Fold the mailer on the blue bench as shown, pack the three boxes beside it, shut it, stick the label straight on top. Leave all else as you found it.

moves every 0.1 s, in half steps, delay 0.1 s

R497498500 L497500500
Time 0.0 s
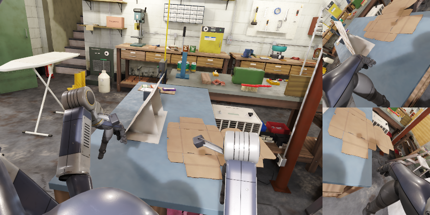C523 R558612370500600500550500586096t515488623i521606624m504606625r487607622l472604602e541615292 L465607403500600500450500414096t515512623i521394624m504394625r487393622l472396602e464603325

Re512492492
Re531478477
Re542466468 L497498497
Re545460465
Re543456466
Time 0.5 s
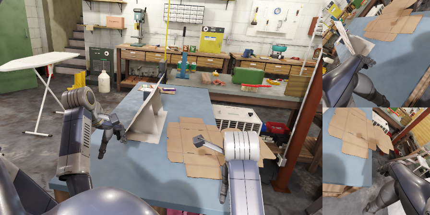C523 R558612370500600500550500586096t515488623i521606624m504606625r487607622l472604602e547611287 L465607403500600500450500414096t515512623i521394624m504394625r487393622l472396602e464603325

Re542452468
Re542446468
Re541440469
R497498497e530450476
Re513472488
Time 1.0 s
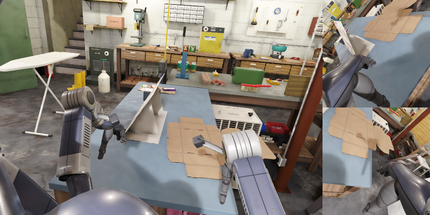C523 R558612370500600500550500586096t515488623i521606624m504606625r487607622l472604602e559596278 L465607403500600500450500414096t515512623i521394624m504394625r487393622l472396602e464603325

hold
hold
hold
R499494499502502507500t500508501i500492501m500492500r500492500l500494503
R500490494505506515500t500512501i500488501m500488500r500488500l500491505
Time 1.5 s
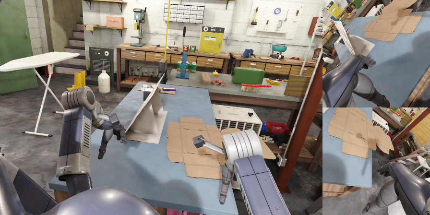C523 R558612370499600500551500586096t515488623i521605624m504606625r487607622l472604602e560593276 L465607403500600500450500414096t515512623i521394624m504394625r487393622l472396602e464603325

R500488492508508524500t500511501i500487501m500488500r500488500
R500484492510510528500t500512500i500489500m500488500r500488500l501494503
R502484491512512529500t500512500i500489500m500488500r500488500l501492503
R501486490510512531500t500512500i500489500m500488500r500488500l501490502
R500486492510512531500t500511500i500490500m500488500r500489500l500489501
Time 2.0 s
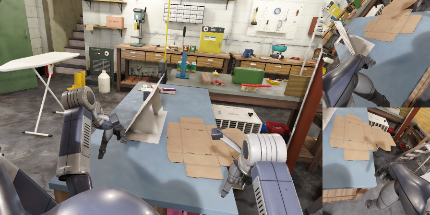C523 R558609368475596510558506582064t515507624i521585626m504586625r488586622l473591608e558597274 L465607403500600500450500414096t515512623i521394624m504394625r487393622l472396602e464603325

R500486492510512531500t500509500i500496500m500498500r500495500l500493500e492516488
R500486492510510531500t500501500i500498500m500498500r500498500l500498500e492514488
R500484492510510531500t500500499i500498500m500499500r500498500l500497500e489518488
R500486492510512531500t501512498i500491499m500493499e487520491
R498488490510512531500t500502500i500498500m500497500e485522490
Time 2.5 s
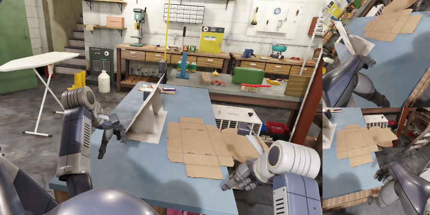C523 R557604366450583523563517576048t515515624i521578626m504579625r488578622l473581609e556602270 L465607403500600500450500414096t515512623i521394624m504394625r487393622l472396602e464603325

R499486489512510529500t500508499i500496499m500497499
R501486490512510529500t499495501i500504500m500501500
R500488492510512531500
R497488492510512531500
R497488492510510531500
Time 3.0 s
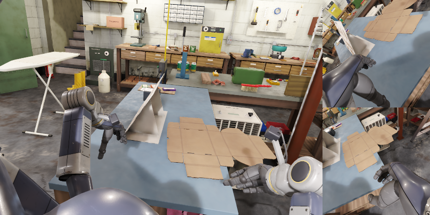C523 R557600364431562538564528571043t515518624i521577625m504576625r488577622l473580609e551608268 L465607403500600500450500414096t515512623i521394624m504394625r487393622l472396602e464603325

R498488490510510531500
R497490492510510525500
R497492495507508517500
R497494497502504510500
R496498499500500503500
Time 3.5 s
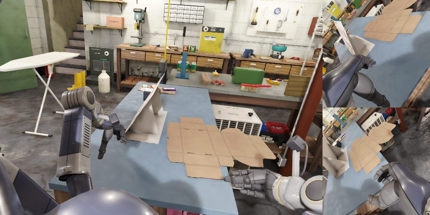C523 R557597363423542548563536568045t515517624i521577625m504576625r488577622l473580609e546614266 L465607403500600500450500414096t515512623i521394624m504394625r487393622l472396602e464603325

hold
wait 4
R496496499
hold
R496498499
hold
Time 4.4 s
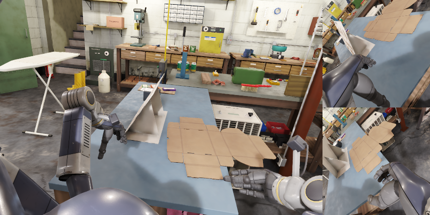C523 R556597363423542548563537569045t515517624i521577625m504576625r488577622l473580609e546614266 L465607403500600500450500414096t515512623i521394624m504394625r487393622l472396602e464603325

hold
L497498500
L499494504501500499500
L502488510504498496500e499502510
L505480518508498491500e497504519
L506472527508498488500e497504527
L506464532510496485500e495502536
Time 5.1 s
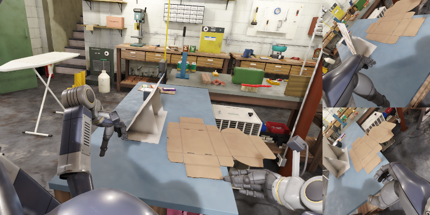C523 R556597363423542548563537569045t515517624i521577625m504576625r488577622l473580609e546614266 L466604406504600503451504413096t515512623i521394624m504394625r487393622l472396602e464603327

L508456536513496482500e492504539
L508448542516496482500e488506546
L508440545517496481500e486506552
L508436545517496478500e481508558
L507432544518498476500e477508562
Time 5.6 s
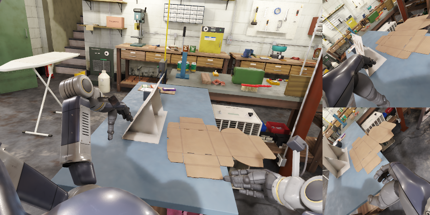C523 R556597363423542548563537569045t515517624i521577625m504576625r488577622l473580609e545614266 L470591417519597516456523413096t515512623i521394624m504394625r487393622l472396602e462604339

L505430542518500476500e471508565
L506428538518502476500e463508566
L505432534516504476500e456508568
L504438528513506479500e447508568
L504446522510508482500e440508567
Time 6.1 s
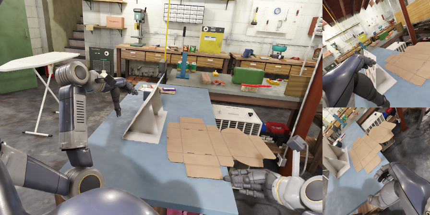C523 R556597363423542548563537569045t515517624i521577625m504576625r488577622l473580609e546614266 L473571429539587531463546419096t515512623i521394624m504394625r487393622l472396602e453606357

L502456518508510483500e434508562
L501468514502510483500e427508558
L499480510496512486500e421508553
L497496506491512489500e418506547
L495510503487512491500e412508539
